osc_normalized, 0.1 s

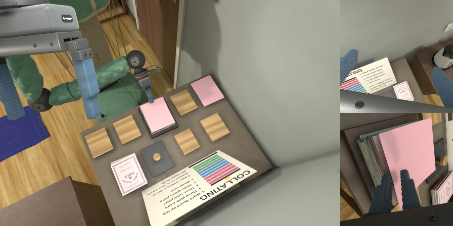R 540 41 887, 68 -17 -71, 69 -18 70, 14. L 760 -241 1591, 62 -38 -69, -67 -71 -21, 110. Base. Camera 946 -195 1859, -28 25 -93, 64 77 2

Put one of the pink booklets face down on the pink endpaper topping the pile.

[-0.025, 0.007, 0.002, 0.000, 0.000, 0.000, 0.74, 0.000, 0.000, 0.000, 0.000, 0.000, 0.000, -1.00, 0.000, 0.000, 0.000]
